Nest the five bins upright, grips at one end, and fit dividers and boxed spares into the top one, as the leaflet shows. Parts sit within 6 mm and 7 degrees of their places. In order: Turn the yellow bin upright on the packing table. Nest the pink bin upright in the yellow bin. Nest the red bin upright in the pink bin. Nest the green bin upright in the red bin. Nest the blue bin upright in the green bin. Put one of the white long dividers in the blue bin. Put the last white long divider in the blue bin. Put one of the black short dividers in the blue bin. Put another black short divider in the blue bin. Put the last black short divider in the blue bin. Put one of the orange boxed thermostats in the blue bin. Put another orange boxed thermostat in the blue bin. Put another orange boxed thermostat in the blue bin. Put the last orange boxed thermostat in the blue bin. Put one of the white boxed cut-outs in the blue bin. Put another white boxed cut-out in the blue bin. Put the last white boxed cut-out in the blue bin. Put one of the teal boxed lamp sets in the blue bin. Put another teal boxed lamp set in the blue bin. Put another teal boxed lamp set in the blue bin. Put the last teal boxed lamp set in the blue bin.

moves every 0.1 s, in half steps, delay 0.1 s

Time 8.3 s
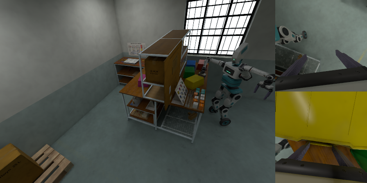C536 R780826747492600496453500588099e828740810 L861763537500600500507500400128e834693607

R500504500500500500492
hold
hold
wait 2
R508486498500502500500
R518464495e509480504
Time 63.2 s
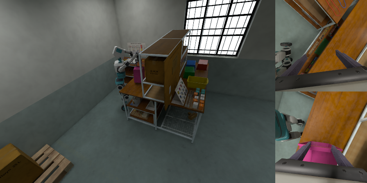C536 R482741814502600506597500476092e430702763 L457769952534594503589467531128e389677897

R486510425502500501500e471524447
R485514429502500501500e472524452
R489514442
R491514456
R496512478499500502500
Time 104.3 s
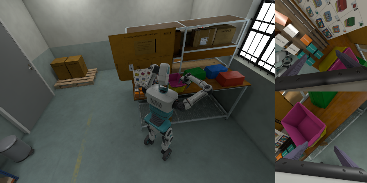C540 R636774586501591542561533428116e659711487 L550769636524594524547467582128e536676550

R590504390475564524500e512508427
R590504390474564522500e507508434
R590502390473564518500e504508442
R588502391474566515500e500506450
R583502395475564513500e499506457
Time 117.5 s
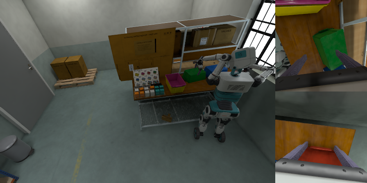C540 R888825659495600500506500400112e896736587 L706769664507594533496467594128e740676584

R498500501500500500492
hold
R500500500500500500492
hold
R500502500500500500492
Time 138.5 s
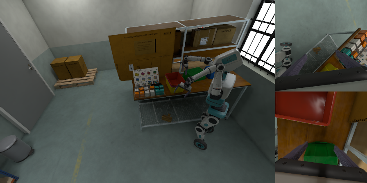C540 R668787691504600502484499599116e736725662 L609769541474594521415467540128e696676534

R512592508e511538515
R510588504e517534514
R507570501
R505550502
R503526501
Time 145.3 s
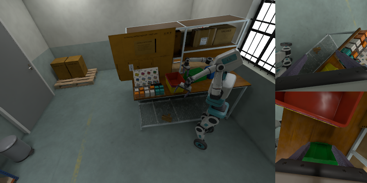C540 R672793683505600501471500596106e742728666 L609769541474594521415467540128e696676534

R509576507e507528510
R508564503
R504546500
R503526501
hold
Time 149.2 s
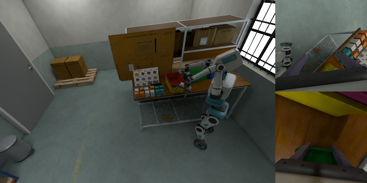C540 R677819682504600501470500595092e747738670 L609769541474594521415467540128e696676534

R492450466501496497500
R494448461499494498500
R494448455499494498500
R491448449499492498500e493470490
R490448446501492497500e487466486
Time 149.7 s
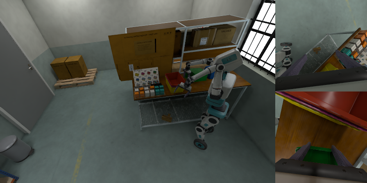C540 R675805672504600501465500594092e747731669 L609769541474594521415467540128e696676534

R491450443501492497500e486470487
R492452440501492497500e486474487
R491452439499490498500e485472485
R491450434500488500500e484472483
R490448430500488500500e483472481
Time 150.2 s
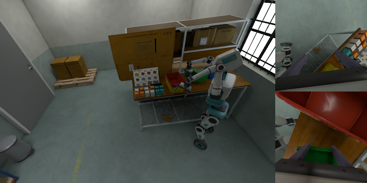C540 R672791656504600502458500591092e744723665 L609769541474594521415467540128e696676534

R492448430499488498500e480470478
R494448429500488500500
R495446428500488500500
R495442428500486500500
R500436428498486501500
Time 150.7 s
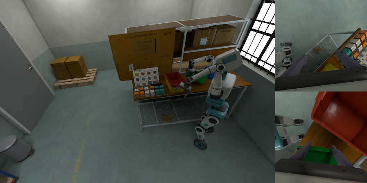C540 R670777636503600502447500585092e739715659 L609769541474594521415467540128e696676534

R509430435498484501500e495462474
R521424448498484501500e508460477
R541422478499486503500e531468496
R557424512497490503500e553478512
R567438541e569492525
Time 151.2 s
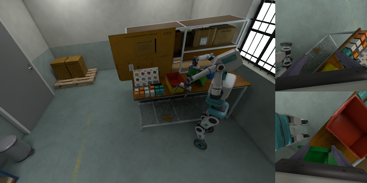C540 R675757621501600501435500576092e740706654 L609769541474594521415467540128e696676534

R573454560499500503500e577500528
R577464567498500501500e591496524
R577472569498500501500e591502520
R576482570498502501500e590508516
R575490568498502501500e585512511
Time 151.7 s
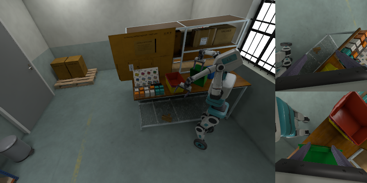C540 R695743636497600497433500575092e762704661 L609769541474594522415467540128e696676534

R568500562498502501500e573522512
R560506555e564522507
R557512552500500500500e562520504
R554514551498500501500e556526504
R546514541
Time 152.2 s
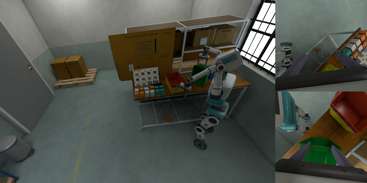C540 R713740652494600495433500575092e783709663 L609769541474594522415467540128e696676534

R535514531499502498500
R518512516499502498500
hold
hold
hold
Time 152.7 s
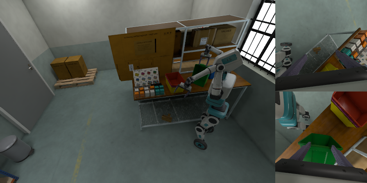C540 R721741659493600495433500575092e789713664 L609769541474594521415467540128e696676534

R500500500500500500500
hold
hold
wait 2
R498498501500500500514
hold
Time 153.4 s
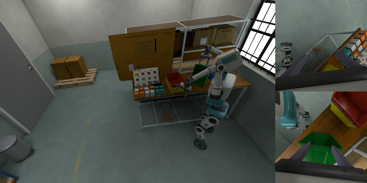C540 R721741659493600495433500575092e789713664 L609769541474594521415467540128e696676534

hold
hold
hold
hold
R498500496
R486496487
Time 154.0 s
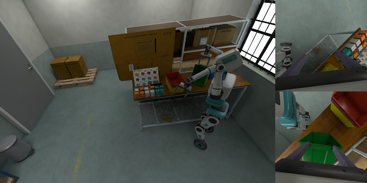C540 R721741660493600494433500575106e789713664 L609769541474594521415467540128e696676534

R469492478501502497492
R449492476508502488500e444446480
R436498484518504475500e417418459
R430512499528506464492e391412442
R433530516532506458492e374436439
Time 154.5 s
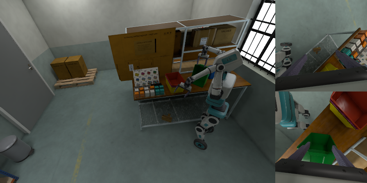C540 R710740655504600501435501576098e777702659 L609769541474594521415467540128e696676534

R444554532529506461492e382476459
R460576543526504469492e402510483
R475588548520504476492e426526499
R483592546516502482492e441534505
R484586544513502486492e449536507
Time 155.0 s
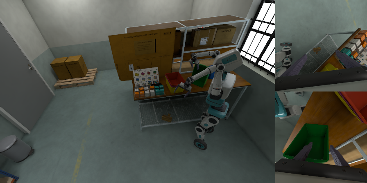C540 R697756664537590524440503580078e747697650 L609769541474594521415467540128e696676534

R486576539512502486492
R490556528509500490492
R494536518506500493492
R497516508504500498492
R499504503503500501492
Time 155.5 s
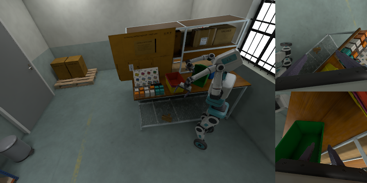C540 R693774673548582532442503581058e735706651 L609769541474594521415467540128e696676534

hold
hold
R511514506498500501490
R523528512
R526536515
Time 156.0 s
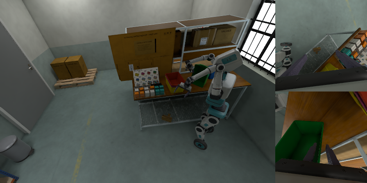C540 R694775673548582532442502581040e736706652 L609769541474594521415467540128e696676534

R524536516
R522534515e515504511
R517528510
R509514505
R503506503
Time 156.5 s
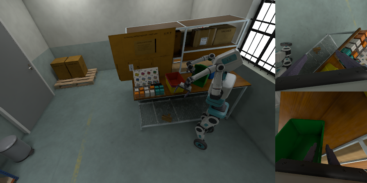C540 R701785677548582532441502581040e740708656 L609769541474594521415467540128e696676534

hold
R500500500500498500460
hold
hold
hold
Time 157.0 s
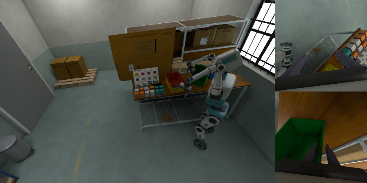C540 R701785678548582532441502581030e741708656 L609769541474594521415467540128e696676534

hold
hold
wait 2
R500482500497502503500
R502462499491506510500
R509444501484512518500
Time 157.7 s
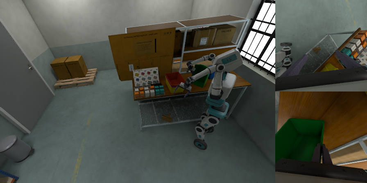C540 R701784678546583532441502581009e742708656 L609769541474594521415467540128e696676534

R512432503477516527500
R509424505477524532500
R502418506479534533500e556488504
R493416503483540531500e542484495
R487414501487542531500e534486494
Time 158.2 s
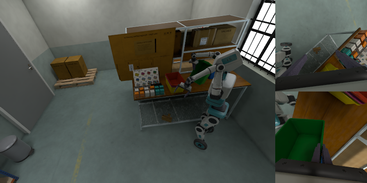C540 R702765679523597507459503591009e760705660 L609769541474594521415467540128e696676534

R485416500489544531500e530486494
R482420499491544530500e529486492
R478428494493546529500e529486492
R474436489497546528500e530486489
R470444485500546526500e531486487
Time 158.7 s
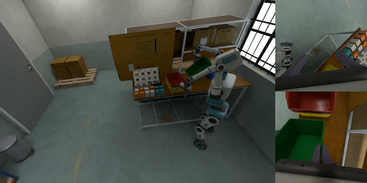C540 R697743679491599495501505600009e771701658 L609769541474594521415467540128e696676534

R467454479502548525500e529494492
R464462476504548524500e524498496
R460468473504548524500e516498496
R460472472506548524500e508492492
R459476470508548523500e496490491
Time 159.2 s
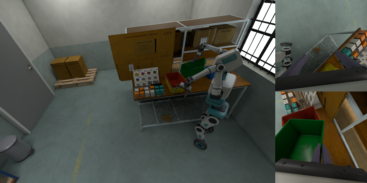C540 R687731674466593513546505588009e779698656 L609769541474594521415467540128e696676534

R453482466507550521500e479482487
R448490464507550521500e465468474
R440500462510550518500e445464467
R433508459511550515500e418468461
R424522454512548512500e395468447
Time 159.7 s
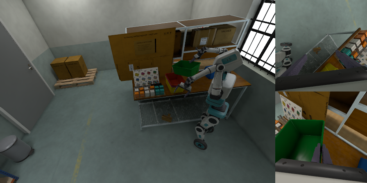C540 R674728665462582543583509556009e771691649 L609769541474594521415467540128e696676534

R419530452512546512500e383474430
R425532456511540511500e386488427
R436528462509534507500e399502432
R454520474507524506500
R471512484505514507500
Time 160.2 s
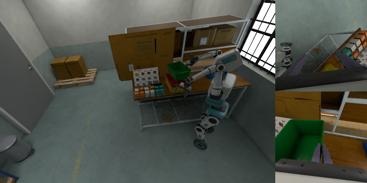C540 R653736653481573566598510517009e738686630 L609769541474594521415467540128e696677534

R489504494502506506500
R497498499
hold
R500496500500500504500
hold
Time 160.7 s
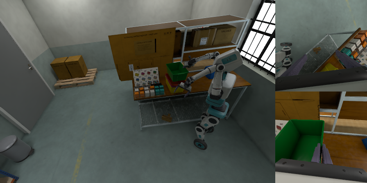C540 R649738651484571568599512511009e732687626 L609769541474594521415467540128e696676534

hold
R499518498502502504500
R497540499502502506500
R497562499502500506500
R499574498e489512509
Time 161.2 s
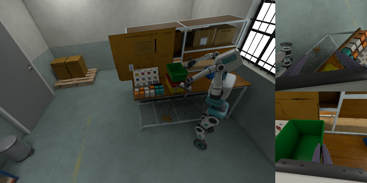C540 R649742650484570570599514510009e731688626 L609769541474594521415467540128e696676534

R502580499e483514505
R499580498499500503500e479518507
R499576498e479520507
R502568499e481520506
R502550499
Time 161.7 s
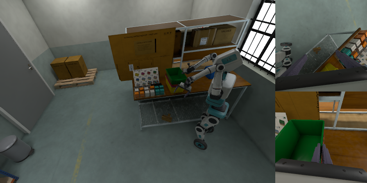C540 R649765650483569570598515510009e726693628 L609769541474594521415467540128e696676534

R499536498
R499528498
R502524499
R500512500
hold
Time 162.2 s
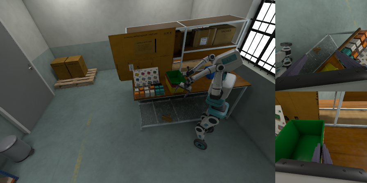C540 R649776650482570570598515510009e723696630 L609769541474594521415467540128e696677534

hold
hold
hold
R499496498
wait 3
R500496500500500500529
R500494500
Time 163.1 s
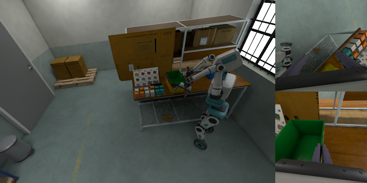C540 R649776650483570570598514510009e723697630 L609769541474594521415467540128e696677534

R502494499
R504496498
hold
R500498500
R503484492
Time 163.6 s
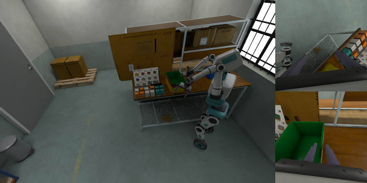C540 R649775650483570570598515510038e723696630 L609769541474594521415467540128e696677534

R506466482
R510448472500502500500e516474480
R517440473496504502540e525470483
R538454503490510507540
R563476541481520510540
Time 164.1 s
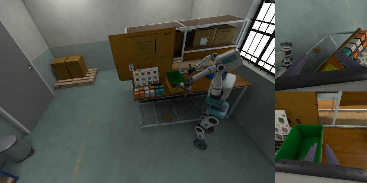C540 R652763645483571568598516507042e727691627 L609769541474594522415467540128e696677534

R581494568472526512540
R588502578469528513540e599504579
R588502580469530513523e604520582
R588502578469530513500e603542584
R588504580468530512500
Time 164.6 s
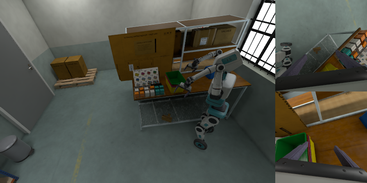C540 R675762664488586550593527476116e752691646 L609769541474594522415467540128e696676534

R588502580470532511500e595556559
R588500580471534508500e584560549
R588502580472534505500e571552533
R588502580472534501500e558542519
R588500580472534501500e544534512
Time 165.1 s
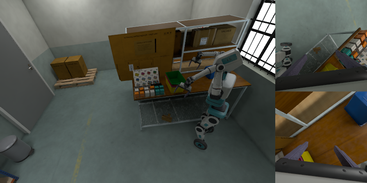C540 R700762687492596526578523442116e778707662 L609769541474594522415467540128e696676534

R588498578472534501500e534528509
R584498575474534500500e521522508
R573500564478530499500e508516508
R560500553482524499500e498510505
R540500537488516498500
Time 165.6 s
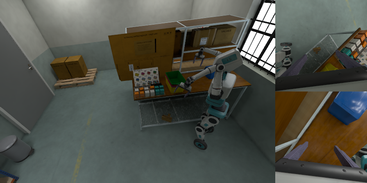C540 R723762707495600502556505417116e787715665 L609769541474594521415467540128e696676534

R524498525493510499500
R512498512
hold
hold
hold
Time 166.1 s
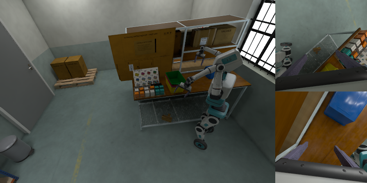C540 R728762711495600497550500414116e785716666 L609769541474594521415467540128e696677534

B497500504
B488500514
B476499528
R500496496 L504498494 B464499542
L504498494 B454498554
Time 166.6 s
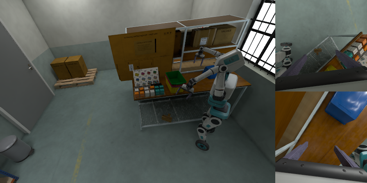C540 R723762706496600497556500417116e784716664 L615769529473594519412467535128e701677529

B447497563
R500498500 B443496568
R500500500 L502498499 B441496570
B442496568
B447497563
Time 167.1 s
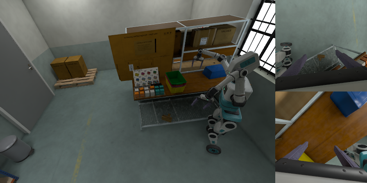C540 R708762679497600496575500434116e777715655 L649769480468594512406467512128e730676503

B455498555
R499502503 B464498544
B474499531
R500502504 L497500503 B486500516
R502502504 L495502504 B494500504
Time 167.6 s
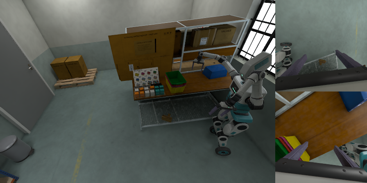C540 R703762659497600496585501447116e775715646 L679768453466594507406467495128e758676488

B489500500
B476500500
B461500500
B450500500
B443500500
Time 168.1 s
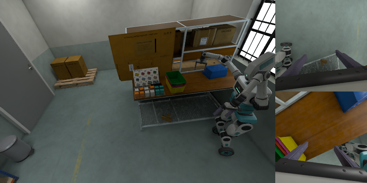C540 R715762657497600496585500448116e785716644 L691769451467594506406467495128e768677486

B440500501
B440500501
B442500500
R498500501 B448500500
B456500501
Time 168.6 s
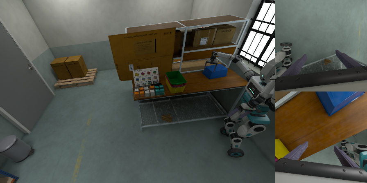C540 R748762650497600496585501448116e817716638 L724769444467594506406467495128e801677480

B467500501
B479500500
hold
B503500494
B509500485
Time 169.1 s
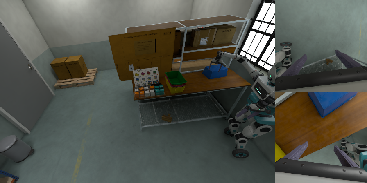C540 R761761648497600496585501448116e833716635 L737768442466594507406467495128e817676477

B514500475
R503500501 L501498502 B518499465
L499500503 B523499455
R502502504 B528499447
R501502502500502500500 B532498440
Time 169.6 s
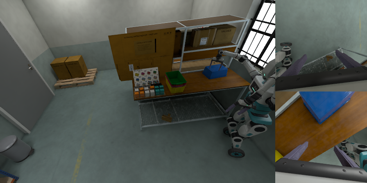C540 R770762661496600496578501437116e839716639 L719769460468594511406467507128e805677483

L499500503 B534498434
R501500502 B537497429
B539497425
R501500502 B540497423
B540497423
